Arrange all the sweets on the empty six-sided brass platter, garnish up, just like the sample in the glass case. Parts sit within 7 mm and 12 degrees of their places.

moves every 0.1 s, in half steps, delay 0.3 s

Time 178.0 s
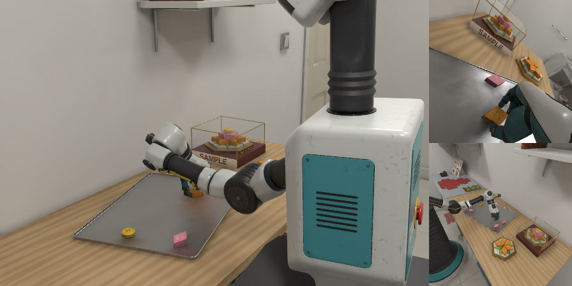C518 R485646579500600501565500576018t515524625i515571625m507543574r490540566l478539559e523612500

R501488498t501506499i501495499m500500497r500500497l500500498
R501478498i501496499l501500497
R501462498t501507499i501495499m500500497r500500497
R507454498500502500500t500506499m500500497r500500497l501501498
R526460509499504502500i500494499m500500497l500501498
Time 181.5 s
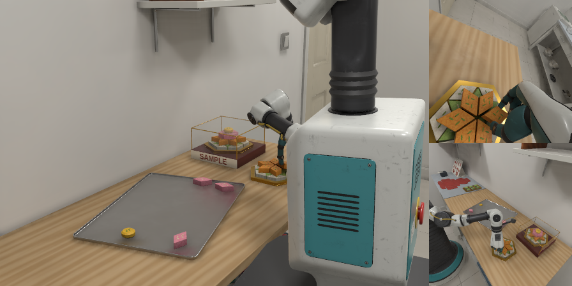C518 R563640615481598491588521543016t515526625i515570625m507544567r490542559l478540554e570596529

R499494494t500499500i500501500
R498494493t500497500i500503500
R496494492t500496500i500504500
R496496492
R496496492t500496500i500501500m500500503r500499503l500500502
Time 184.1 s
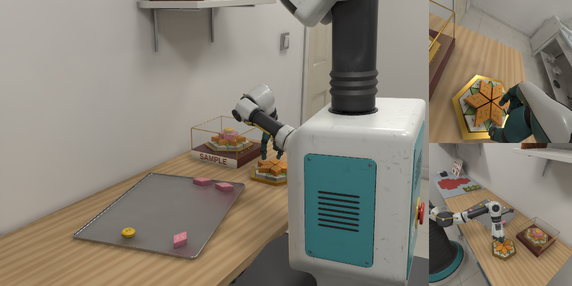C518 R544633611483598498583516553028t515517625i515577625m506544574r490540566l479539559e564601526

R391510475516480500500
R393512476516480500500
R394514474516482503500
R403514476516484503500
R414516478513484503500
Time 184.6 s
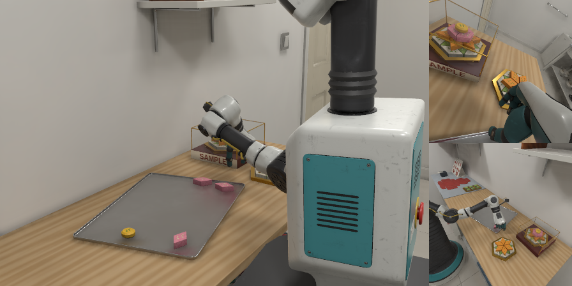C518 R514636605483598508573507568028t515517625i515577625m506544574r490540566l479539559e547609518

R433514483509486502500
R451514488507490501500
R474508491
hold
R501494498502500501500
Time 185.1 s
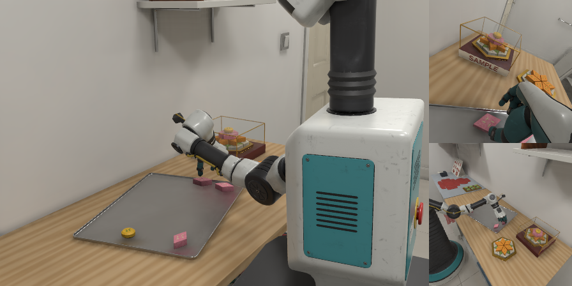C518 R493640601480597515563501577028t515517625i515577625m506544574r490540566l479539559e535611510

R503496497
hold
R501498496
R500512497
R500528500
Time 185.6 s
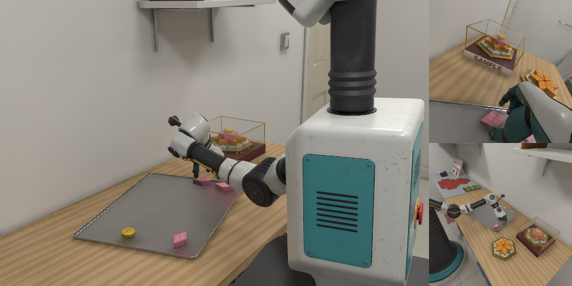C518 R492641601480596517563500578028t515517625i515577625m506544574r490540566l479539559e534612509

R500532500
R501522498t500506500i500495500
R501512496
Rt500506500i500495500
Rt500505500i500495500
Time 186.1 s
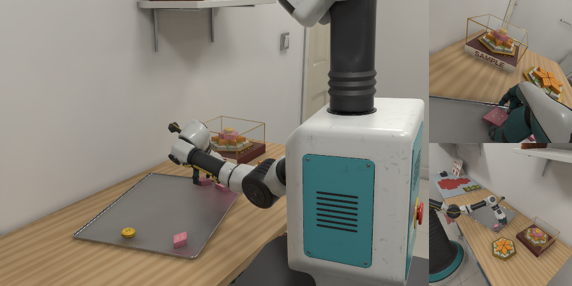C518 R492647601480596517563500578024t515520625i515574625m506544574r490540566l479539559e534612509

Rt500505500i500495500
Rt500505500i500495500
Rt500503499i500496499
R501496498t501506498i501494498m500500497r500500497l500500498
hold
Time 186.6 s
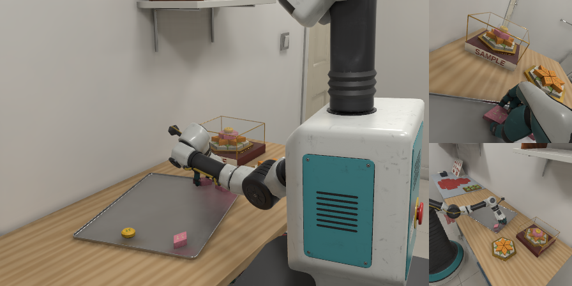C518 R492648601480597516563500578017t515525625i515569625m506544573r490540565l479539559e534613508

R501490498t501508499i501493499m500500497r500500497l501500497
R503482497t500507499m500500497r500500497
R501470496m500500497l500500498
R501458496
R512456502497494500500m500500498r500501498l500501498
R532464511494486501500
R553472521493476499500
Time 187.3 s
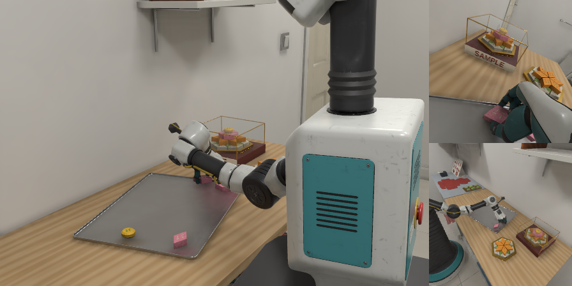C518 R492645601480596517563500578016t515526625i515570626m506544568r490540561l479539555e534612509

R566476524490470500500
R573476524490466500500
R575478526492464501500
R573480524494464501500
R572482523496464502500
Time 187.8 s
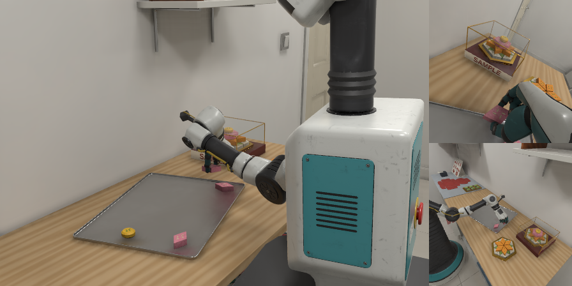C518 R505637606478597505545506589016t515526625i515569626m506544567r491541559l479540554e550611517

R572482523497464503500
R571484520497464503500
R569486521499462504500
R569486521502462504500
R566488521503464505500
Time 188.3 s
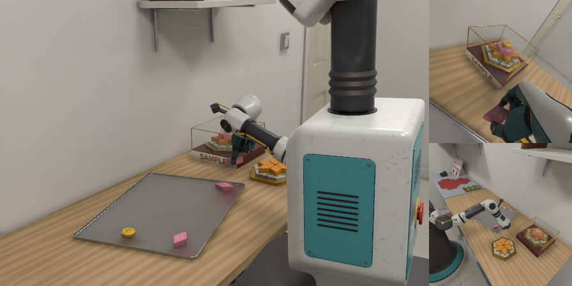C518 R524633613477597493513510599016t515526625i515569626m506544567r491541559l479540554e577604525

R563488521505466504500
R557490519506466505500
R553492518506466505500
R546494517509470505500
R537498512509476505500
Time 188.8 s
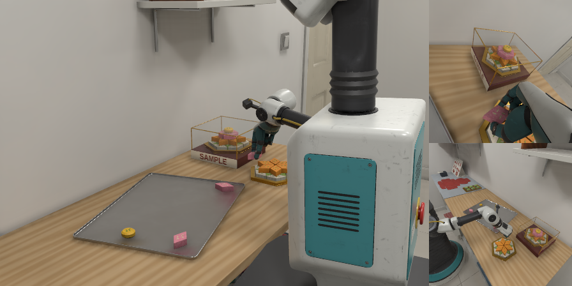C518 R539632618477597489482507598016t515526625i515569626m506544567r491541559l479540554e596587528

R528500507506482502500
R520502504504486501500
R511502499503490500500
hold
Rt502507499r499501499
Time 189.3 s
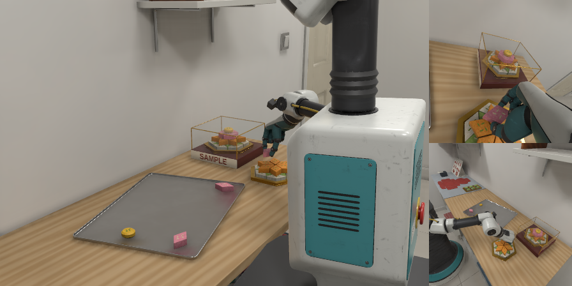C518 R549632623476597489460500592016t515526625i515569626m506544567r491541559l479540554e596584529

hold
R502496494
R501504493
R500516490502502501500
R500524487502504501500
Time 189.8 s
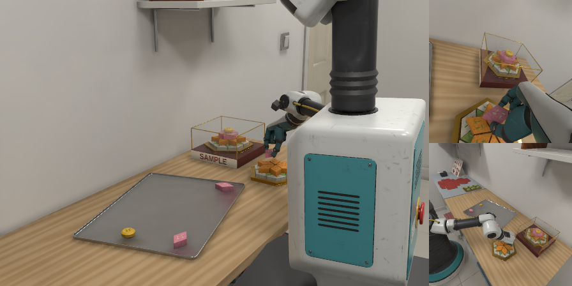C518 R550632624477597489457500590016t516526625i515569626m506544567r490542559l479540554e596584529

R502522488
R501516493
R501510496
Rt500503499i500496499
Rt500501500i500499500
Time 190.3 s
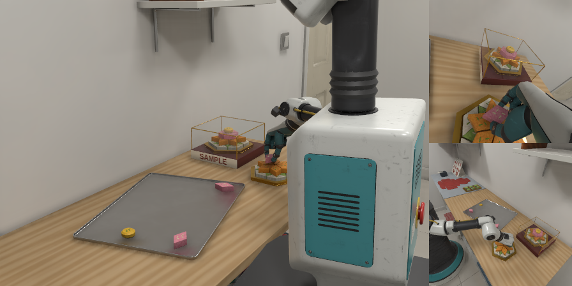C518 R550638623476597490459499591016t516526625i515569626m506544567r490542559l479540554e597586528

Rt500498500i500502500
Rt500496500i500504500
Rt500494500i500505500m500500502r500500502l500500501
Ri500503500m500500504r500500503l500499503
Rt500498500i500501500m500500505r500500504l501498503
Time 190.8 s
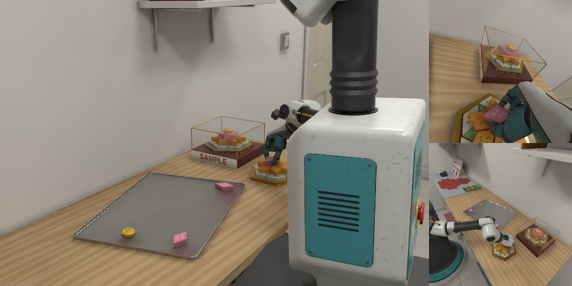C518 R550639623476597490459499591021t516522625i515573626m506544567r490542559l479540554e596586528

R499488494i500499500m500500505l501499503
R501478493r500500502
R501468493r500500502l500500502
R502460494m500500501
R488462483498496499500t500497500i500503500
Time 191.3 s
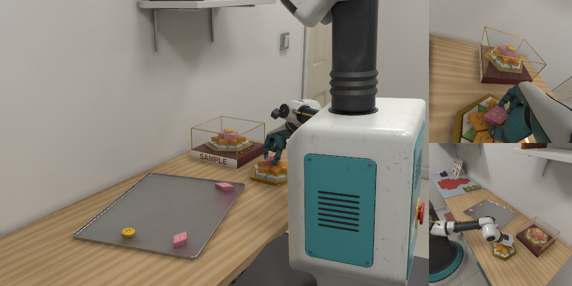C518 R550638623476597490459499591025t516519625i515574626m506543573r490541563l479539558e597585528

R468474463497486495500r500499501l500500501
R446488442494478492500
R434492427492472491500r500499501
R428494417492470491500
R430496416492468491500
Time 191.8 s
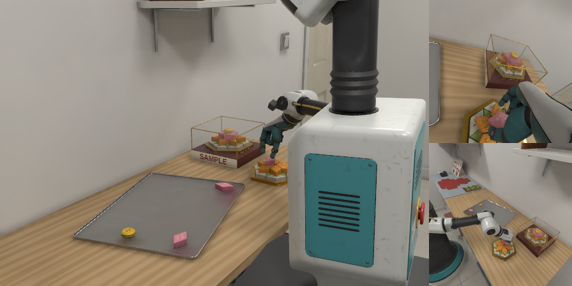C518 R544631617480597486451503587028t516517625i515577626m506543574r490541565l478539559e600580529

R431498414494468492500
R429498413495468493500
R434498411495468493500
R434500411497468495500
R438500412498470496500
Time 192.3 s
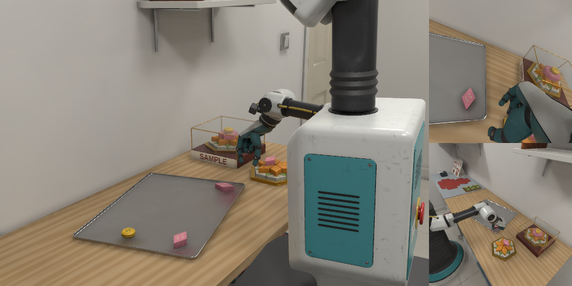C518 R526631595494597476429512569029t516517625i515577626m506543574r490540566l478539560e599583528

R438500409498470496500
R439500408500470497500
R439502408501470498500
R440502406503470500500
R443504406503470500500
